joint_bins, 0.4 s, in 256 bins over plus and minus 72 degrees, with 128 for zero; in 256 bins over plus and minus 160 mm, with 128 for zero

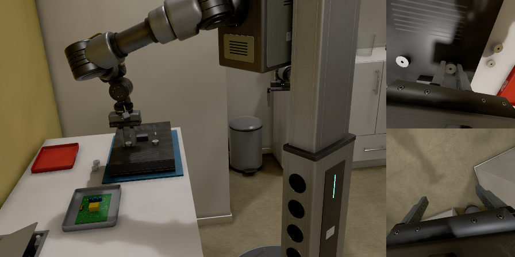R joints 11 10 27 86 20 -101 0, 425 -503 24, 0 0 -100, 74 68 0, 110. L joints 63 45 -89 94 -72 -20 97, 470 336 77, 0 0 -100, 62 79 0, 24. Torso joints 831. Base. Camera -717 955 645, 73 -57 -37, -63 -77 -6

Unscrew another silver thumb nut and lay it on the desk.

128 128 128 128 128 128 128 255 127 128 130 128 126 128 160 46 128 128 128 128
